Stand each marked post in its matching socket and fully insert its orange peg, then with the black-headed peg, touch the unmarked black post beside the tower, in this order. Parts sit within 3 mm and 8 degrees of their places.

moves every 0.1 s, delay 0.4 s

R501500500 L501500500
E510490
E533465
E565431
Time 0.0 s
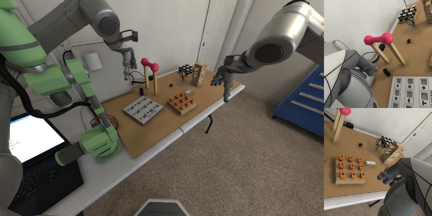C543 R562561345500600500501500600104t509490633i525612635m507613635r489613631e639536289 L463552371500600500499500400104t509510633i525388635m506387635r489387631e388530312 E502543

E594400
E610383
E609384
E589405
E557440
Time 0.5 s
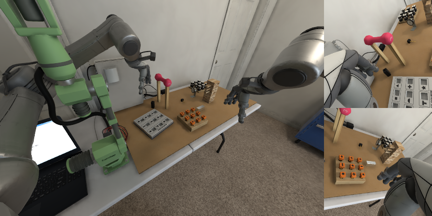C533 R580566332500600500517500599104t509490633i525612635m507613635r489613631e648540264 L486556373500600500483500401104t509510633i525388635m506387635r489387631e403534327 E511533

hold
hold
hold
hold
hold
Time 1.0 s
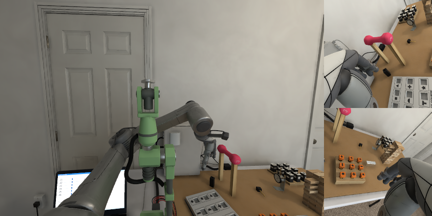C504 R622580281500600500561500579104t509490633i525612635m507613635r489613631e650555190 L557571361500600500439500420104t509510633i525388635m506387635r489387631e462549359 E538504

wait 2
Li499500500m500507500r500502500
Li496500500m499528494r499521500
Li493500500m499553474r499555485
Li493500500m500553452r500562458
Lm501531459r501540444
Lr502513459
Lm501502492
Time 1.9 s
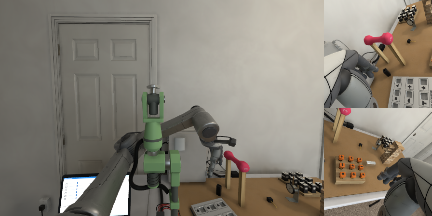C503 R623581279500600500562500578104t509490633i525612635m507613635r489613631e650556187 L560572360500600500438500422100t509510633i523387635m506400634r488394632e465549360 E539503

Lm500501494
Lr500500499
Lm500500498
hold
Ri498500500m499486499r500495501
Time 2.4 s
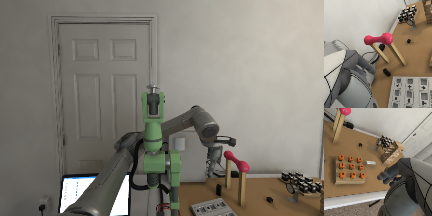C503 R623581279500600500562500578104t509490633i525612635m507613635r489613631e650556187 L560572360500600500438500422074t509510633i516388634m507453585r489457573e465549360 E539503

Ri495500500m498458489r499471498
Ri493500500m500441463r499437474
Ri494500499m501455449r500440447
Rm502480461r505468450
Rr502493472
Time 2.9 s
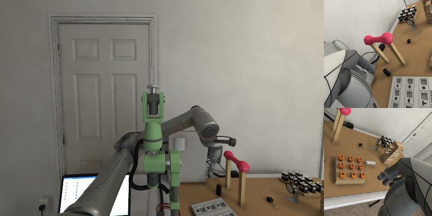C503 R623581279500600500562500578101t509490633i524612635m506602635r489609632e650556187 L560572360500600500438500422073t509510633i516388634m507453580r489457572e465549360 E539503

Rm500499495r500499492
Rr500501495
Rr500501496
Rr500501497
R500498499 L500498499
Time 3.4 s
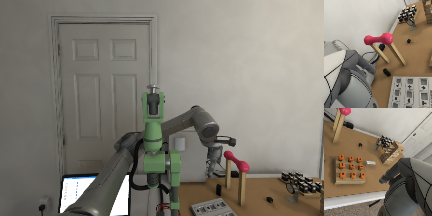C503 R623581279500600500562500578071t509490633i517608636m506547581r490542576e650555187 L560572360500600500438500422073t509510633i516388634m507453580r489457572e465549360 E539503

R500494499e500495501 L500494499e501495500
R501489500e500490501 L501488500e501489500
R501485499e500485501 L501483499e501484500
R501481497e500482501 L501479497e501481500
R502477497e500479501 L502475496e502479500
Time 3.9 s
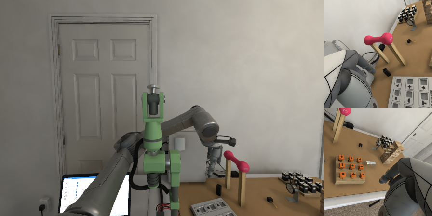C503 R623580279500600500562500578071t509490633i517608636m506547580r489543571e650555187 L560571360500600500438500422073t509510633i516388634m507453580r489457572e465549360 E539503

R502476497e500479502 L502474497e502478500
R502478498e500479502 L502476498e502479500
R501480499e500480502 L502478498e501480500
R502481498e500482502 L502481498e501482500
R502482498e500483502 L501482498e501483500
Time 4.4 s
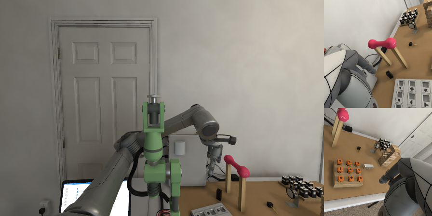C503 R623579279500600500562500578071t509490633i517608636m506547580r489543571e650556186 L560570360500600500438500422073t509510633i516388634m507453580r489457572e465550359 E539503

R501482498e500483502 L501482499e501483500
R499482499e500483502 L500481499e501483500
R498482499e500484501 L498482499e501484500
R498483499e500485501 L497483499e501485500
R498483499e501486502 L498484499e502486501
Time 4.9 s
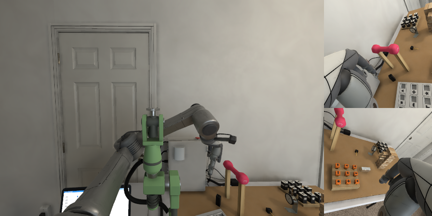C503 R623579279500600500562500578071t509490633i517608636m506547580r489543571e649555187 L560570360500600500438500422073t509510633i516388634m507453580r489457572e464549359 E539503

R499480499e501483502 L499481499e502483501
R499478500e500480502 L499478499e502479500
R499480499e500482502 L499479500e502481500
R499481499e500483501 L499481500e502483500
R499482499e500484501 L499483499e502484500
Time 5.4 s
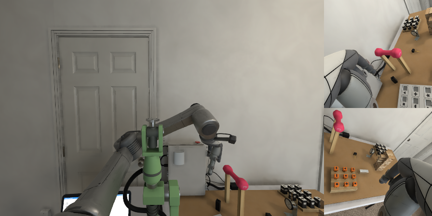C503 R622579278500600500562500578071t509490633i517608636m506547580r489543571e649555187 L560570360500600500438500422073t509510633i516388634m507453580r489457572e464549359 E539503

R499484499e500486502 L498484499e502486500
R499484500e501487502 L499484499e502486501
R499480500e501482502 L499480499e502482501
R499477499e500479502 L499477499e502478500
R498478498e500480501 L498477499e502479500
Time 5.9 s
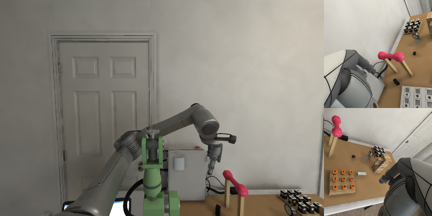C503 R622578278500600500562500578071t509490633i517608636m506547580r489543571e648555187 L560569360500600500438500422073t509510633i516388634m507453580r489457572e464548359 E539503

R498479499e500481502 L498478499e502481500
R499480500e500482502 L499480499e502482500
R499482500e500484502 L499483500e502484500
R499483499e500485502 L499484500e502485500
R499483499e500485502 L499483499e502485501
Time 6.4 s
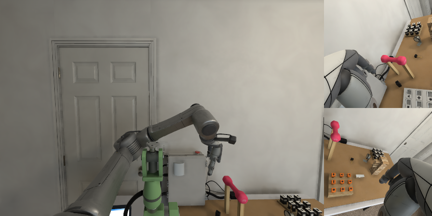C503 R622579278500600500562500578071t509490633i517608636m506547580r489543571e649556187 L560570360500600500438500422073t509510633i516388634m507453580r489457572e464549359 E539503

R499483499e501484501 L499483499e502484501
R499485499e501484501 L499485499e501484501
R498489499e500489501 L498489499e501490501
Le502496500
hold
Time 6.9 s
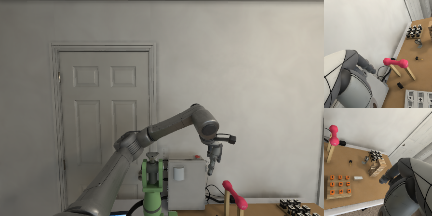C503 R622579278500600500562500578071t509490633i517608636m506547580r489543571e648556187 L560570360500600500438500422073t509510633i516388634m507453580r489457572e464549359 E539503

hold
hold
R499498499 L499498499
hold
hold
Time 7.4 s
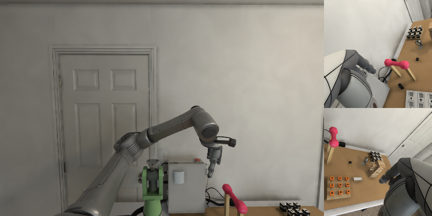C503 R622581278500600500562500578071t509490633i517608636m506547580r489543571e649555186 L560572360500600500438500422073t509510633i516388634m507453580r489457572e464549359 E539503

hold
Rt501503501i500502500 L498490500t501497501i500506502
Rt501507501i500498500 L496480501t501493501i500510502
Rt502510501i500494500 L490470505t502490501i500512501
Rt502510500i500491500 L483464510t502490500i500511500
Rt502509500i500491500 L474462519t502491499i500509499
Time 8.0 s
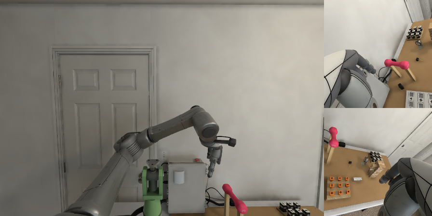C503 R622581278500600500562500578071t509490633i517608636m506547580r489543571e649555186 L560571360500600500438500422073t509510633i516388634m507453580r489457572e464549359 E539503

Rt502509500i500490500 L467466525t502491500i500509500
Rt502510500i500490500 L466476526t502491500i500509500
Rt502510500i500490500 L470486523t502490500i500510500
Rt502509500i500490500 L479497516t502490500i500511500
Rt502509500i500489500 L487504509t502490500i500511500
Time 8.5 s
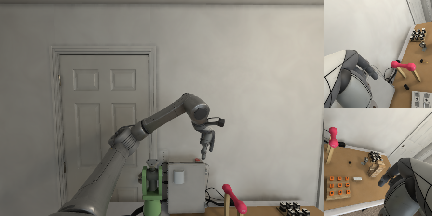C503 R622581278500600500562500578051t511505634i517597636m506547580r489543571e648555186 L552555366500600500438500422049t511495634i517406635m507453580r489457572e459542358 E539503

Rt501508500i499489500 L494504503t501492500i499505500
Rt501507500i499494500 Lt501493500i499504500
Rt499501500i500494499 Lt499499500i500507499r500500499
Rt501515497i503481495m500501498r500500498 Lt501485497i503521495m500500497r500500497
Rt500501500i500499500m500501500r499500500 Lt500499500i501500500m499500500r499500500
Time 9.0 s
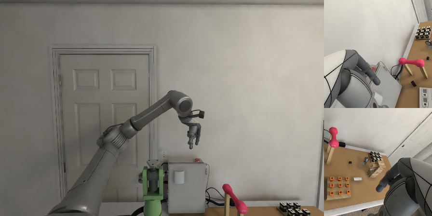C503 R622581278500600500562500578027t514520634i517580636m506547580r489543571e649555186 L540552375500600500438500422025t514480634i517423636m507453580r489457572e448541357 E539503

Rt500501500i499503501r500500501 Lt499500500i500496501m500500501r500500501
R499498498t499496501i498509502r500500501 L499499498i498489502
R498498498 Lt500501501
L498498498
hold
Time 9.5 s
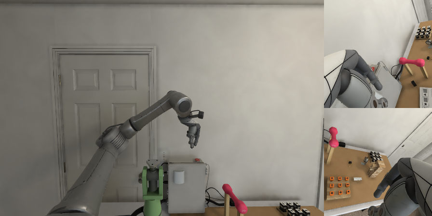C503 R622581278500600500562500578013t515529634i517568635m506547579r489543571e649555186 L540552375500600500438500422012t515471633i518432634m506453579r489457570e447542357 E539503

Ri500501500 L499499499
hold
E492506
E470523
E438548
E404576
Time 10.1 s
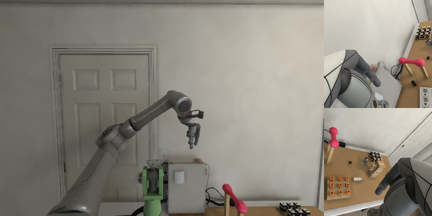C503 R622581278500600500562500578018t515527634i516574636m506547580r489543571e649555186 L540551375500600500438500422017t515473634i516426635m507453580r489457571e447541357 E539503

E376597
E361609
E361609
E375599
E403577
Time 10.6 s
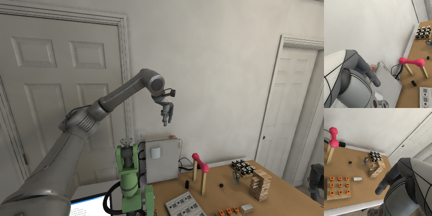C515 R602574308500600500539500592018t515527634i516574636m506547580r489543571e653549227 L497545379500600500461500408017t515473634i516426635m507453580r489457571e413535337 E524515

E439548
hold
hold
hold
hold
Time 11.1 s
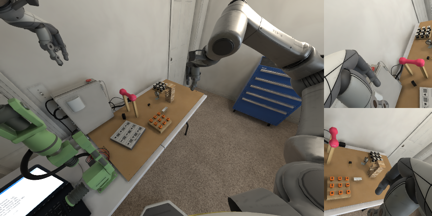C545 R528560356500600500474500597018t515527634i516574636m506547580r489543571e617535323 L401531348500600500526500403017t515473634i516426635m507453580r489457571e361521262 E486545

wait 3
B501498502
B502493506
B503487511
B505481516
R504500500 B507476521
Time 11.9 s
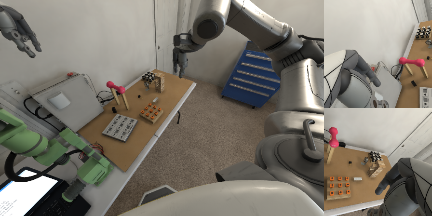C548 R519559359500600500468500595018t515527634i516574636m506547580r489543571e610534332 L393530342500600500532500405017t515473634i516426635m507453580r489457571e358520253 E482548

B509470526
B511465530
B512460535
B513456539
B515452543
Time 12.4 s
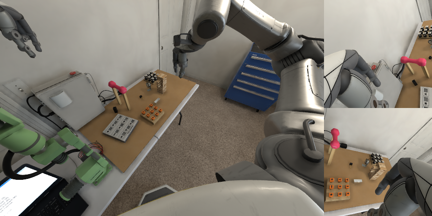C548 R519559359500600500468500595018t515527634i516574636m506547580r489543571e611534332 L393530342500600500532500405017t515473634i516426635m507453580r489457571e359520254 E482548

B517448546
B518444549
B519440552
B520437555
B522434558
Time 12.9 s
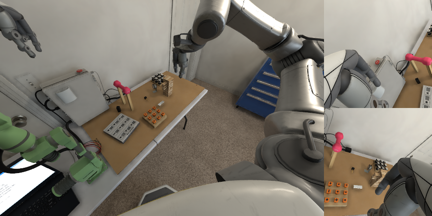C548 R519559359500600500468500595018t515527634i516574636m506547580r489543571e611534332 L393530342500600500532500405017t515473634i516426635m507453580r489457571e359520254 E482548

B522433560
B523431561
B524429563
B524428564
B524428564
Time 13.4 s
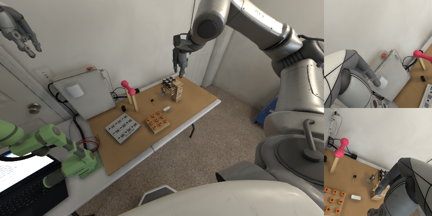C548 R519559359500600500468500595018t515527634i516574636m506547580r489543571e610534332 L393530342500600500532500405017t515473634i516426635m507453580r489457571e358520254 E482548

B524428564
B524428563
B523429563
B523430562
B523432560
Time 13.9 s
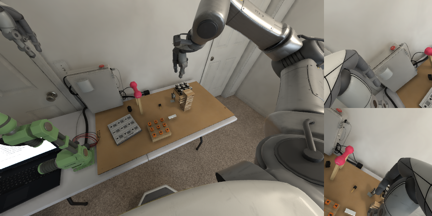C548 R519559359500600500468500595018t515527634i516574636m506547580r489543571e610534332 L393530342500600500532500405017t515473634i516426635m507453580r489457571e358520254 E482548

B522434558
B521436556
B520439554
B518443550
B517446547
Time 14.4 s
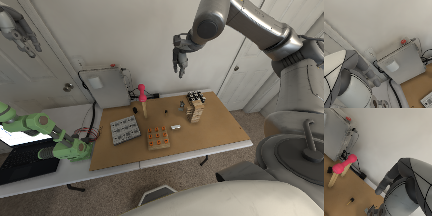C548 R519559359500600500468500595018t515527634i516574636m506547580r489543571e610534332 L393530342500600500532500405017t515473634i516426635m507453580r489457571e358520254 E482548

B515450544
B514455540
B512460536
B511464532
B510468527
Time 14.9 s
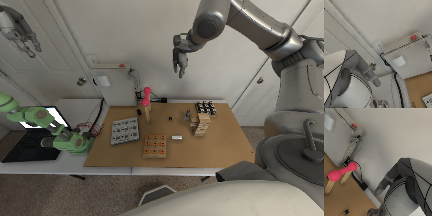C548 R519559359500600500468500595018t515527634i516574636m506547580r489543571e610534331 L393530342500600500532500405017t515473634i516426635m507453580r489457571e358520253 E482548

B508474522
B506480518
B504486513
B502491508
hold
